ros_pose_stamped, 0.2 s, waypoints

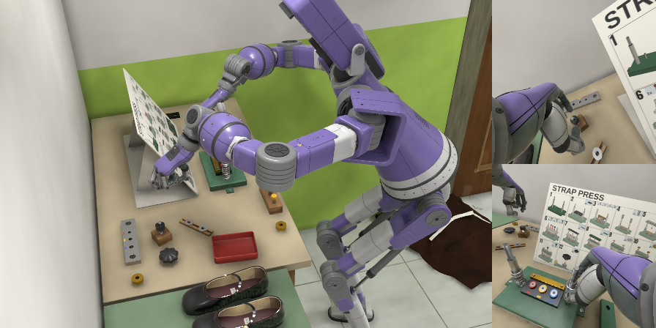R 502 -111 109, -11 38 -92, 97 26 -1, 10, tips 16 29 124, 15 64 125, 7 45 63, -10 43 56. L 603 218 141, 0 0 -100, -87 -50 0, 20, tips 17 -22 106, 17 -71 107, 6 -43 74, -10 -40 66. Base. Camera 335 1490 1155, 4 -80 -59, -100 -2 -3
right_pose: {position: {x: 0.5021, y: -0.1115, z: 0.1090}, orientation: {x: -0.596, y: -0.777, z: -0.118, w: 0.162}}
right_gripper: {position: 0.0099}
right_thumb: {thumb_x: 0.0160, thumb_y: 0.0294, thumb_z: 0.1243}
right_index: {index_x: 0.0154, index_y: 0.0637, index_z: 0.1255}
right_middle: {middle_x: 0.0067, middle_y: 0.0449, middle_z: 0.0627}
right_ring: {ring_x: -0.0099, ring_y: 0.0432, ring_z: 0.0559}
left_pose: {position: {x: 0.6031, y: 0.2185, z: 0.1415}, orientation: {x: 0.866, y: -0.499, z: 0.001, w: 0.001}}
left_gripper: {position: 0.0195}
left_thumb: {thumb_x: 0.0169, thumb_y: -0.0224, thumb_z: 0.1062}
left_index: {index_x: 0.0169, index_y: -0.0706, index_z: 0.1072}
left_middle: {middle_x: 0.0065, middle_y: -0.0434, middle_z: 0.0739}
left_ring: {ring_x: -0.0100, ring_y: -0.0403, ring_z: 0.0661}
base: {forward: 0.0000, left: 0.0000, turn_left: 0.000}

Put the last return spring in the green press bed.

right_pose: {position: {x: 0.5021, y: -0.1115, z: 0.0870}, orientation: {x: -0.597, y: -0.777, z: -0.118, w: 0.161}}
right_gripper: {position: 0.0000}
right_thumb: {thumb_x: 0.0172, thumb_y: 0.0435, thumb_z: 0.1203}
right_index: {index_x: 0.0173, index_y: 0.0504, index_z: 0.1216}
right_middle: {middle_x: 0.0067, middle_y: 0.0450, middle_z: 0.0628}
right_ring: {ring_x: -0.0099, ring_y: 0.0433, ring_z: 0.0559}
left_pose: {position: {x: 0.6031, y: 0.2187, z: 0.1417}, orientation: {x: 0.866, y: -0.499, z: 0.001, w: 0.001}}
left_index: {index_x: 0.0168, index_y: -0.0711, index_z: 0.1072}
left_middle: {middle_x: 0.0065, middle_y: -0.0434, middle_z: 0.0740}
left_ring: {ring_x: -0.0100, ring_y: -0.0406, ring_z: 0.0661}
